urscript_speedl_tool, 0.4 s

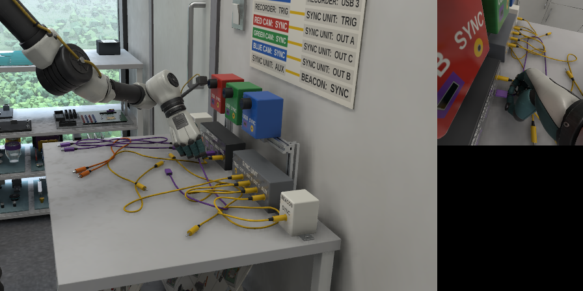R -26 471 1324, 41 88 23, 21 15 -97, 0, tips 16 37 107, 19 54 109, 7 44 67, -10 41 60, -21 40 54. Base. Camera 494, 1 31 95, 100 -3 0

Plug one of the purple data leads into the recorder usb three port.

speedl(in_tool([0.017, -0.018, 0.004, 0.00, 0.00, 0.00]), a=5)
rq_move(255)
set_thumb([0.008, 0.051, -0.040])
set_index([0.011, -0.045, -0.043])
set_middle([0.000, 0.001, -0.009])
set_ring([-0.002, 0.003, -0.008])
set_little([0.001, 0.002, -0.003])
set_base([-0.001, 0.001, -0.001])
